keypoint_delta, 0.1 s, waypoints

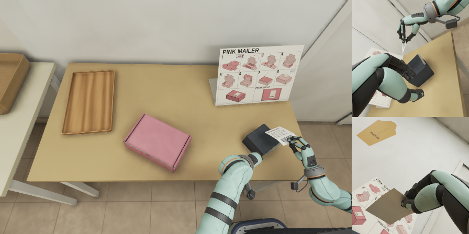R 474 696 297, -26 43 87, -13 -90 41, 0, tips 12 33 104, 18 41 105, 3 43 105. L 296 704 204, 14 98 10, -79 18 -59, 30, tips 13 -18 104, 17 -60 105, 4 -61 105. Base. Camera 897, 3 87 49, 100 -4 0

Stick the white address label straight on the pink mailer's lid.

R499501501501503498500495502t501510496i499496497m500497498 L500500500496501497503499503t500500500i500500500m500500500 B500500500
